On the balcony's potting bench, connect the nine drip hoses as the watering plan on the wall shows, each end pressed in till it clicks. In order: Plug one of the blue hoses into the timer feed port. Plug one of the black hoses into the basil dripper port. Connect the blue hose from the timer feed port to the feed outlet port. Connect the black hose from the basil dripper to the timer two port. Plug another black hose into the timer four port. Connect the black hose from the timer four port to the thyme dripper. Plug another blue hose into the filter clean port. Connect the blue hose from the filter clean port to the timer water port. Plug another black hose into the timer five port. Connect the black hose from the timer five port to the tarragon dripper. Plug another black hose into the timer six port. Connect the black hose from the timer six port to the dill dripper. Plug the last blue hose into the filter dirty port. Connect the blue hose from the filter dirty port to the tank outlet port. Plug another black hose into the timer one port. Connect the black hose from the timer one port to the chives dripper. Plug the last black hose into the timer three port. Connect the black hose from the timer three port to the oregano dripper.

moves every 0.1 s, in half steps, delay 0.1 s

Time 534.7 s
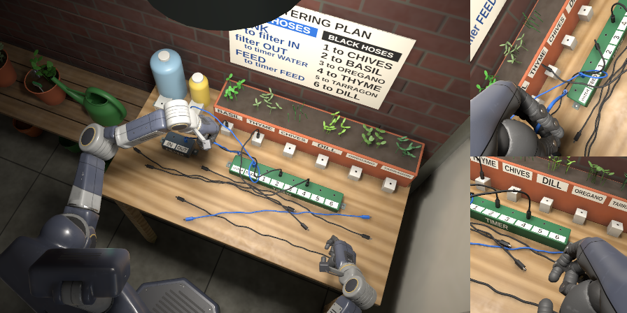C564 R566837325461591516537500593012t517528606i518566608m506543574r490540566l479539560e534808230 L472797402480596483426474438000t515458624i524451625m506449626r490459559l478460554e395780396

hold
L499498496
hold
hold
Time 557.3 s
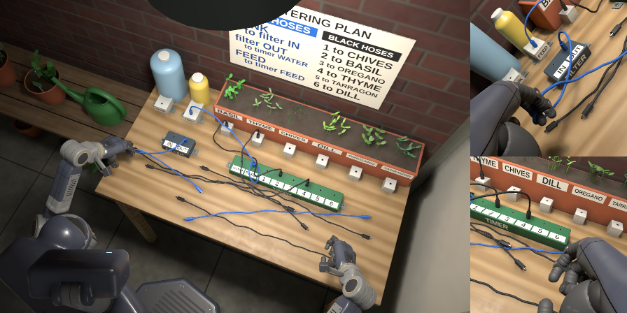C564 R566837325461591516537500593012t517528606i518566608m506543574r490540566l479539560e534808230 L395842411500600500433500426047t515484624i524421626m506422625r490460566l479461559e340840347

L496508487488502512500
L496514483483504518500
L497516481481506519500
L497516479479506521500i500499500
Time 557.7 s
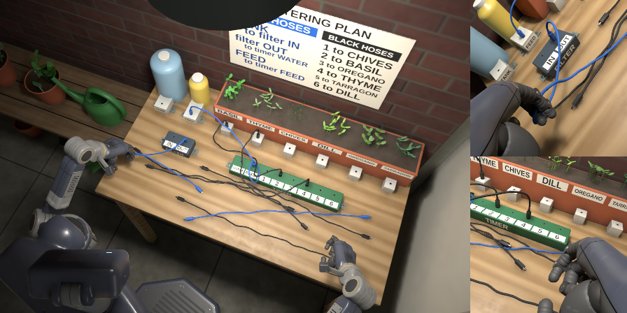C564 R566837325461591516537500593012t517528606i518566608m506543574r490540566l479539560e534808230 L395845408490599490432486428047t515484624i524421626m506422625r490460566l479461559e339838350

L495514479479504521500e488464539
L495514479481504521500m500502500e480454535
L495516479481506521500i499499500e483452534
L497516479481504519500e487452534
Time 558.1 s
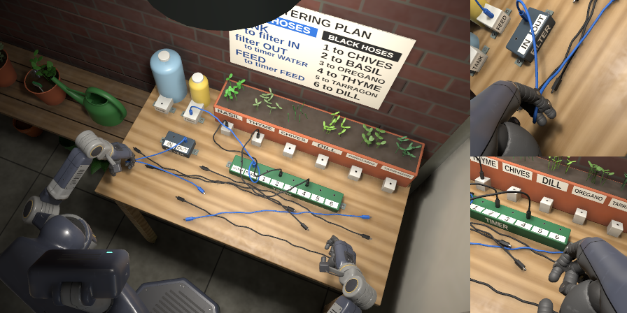C564 R566837325461591516537500593012t517528606i518566608m506543574r490540566l479539560e534808230 L393848403473593475433464435047t515484624i524422626m506423625r490460566l479461559e337830358

L498514484483504516500e489456531
L498508490488502510500e495468521
Li500500499m500501500
hold
